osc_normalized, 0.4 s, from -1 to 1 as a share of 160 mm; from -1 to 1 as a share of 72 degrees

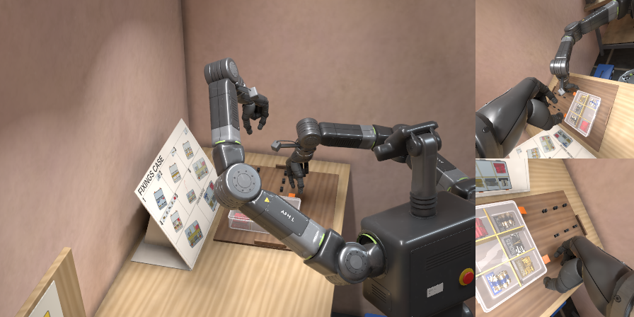R 539 80 97, -34 5 -94, 93 -13 -34, 32, tips 16 15 124, 15 79 125, 6 43 74, -10 40 66, -21 39 60. L 502 253 385, 0 0 -100, -26 97 0, 12, tips 15 -28 124, 15 -66 125, 6 -43 74, -10 -40 66, -21 -39 60. Camera -765 920 1221, 75 -36 -55, -44 -90 -1

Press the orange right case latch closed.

[-0.067, 0.055, -0.040, -0.001, 0.001, -0.007, 0.34, 0.000, 0.000, 0.000, 0.000, 0.000, 0.000, 0.000, 0.000, 0.000, 0.000, 0.000, 0.000, 0.000, 0.000, 0.000, 0.000, 0.000, 0.000, 0.000, 0.000, 0.000, 0.77, 0.000, 0.000, 0.000, 0.000, 0.000, 0.000, 0.000, 0.000, 0.000, 0.000, 0.000, 0.000, 0.000, 0.000, 0.000]
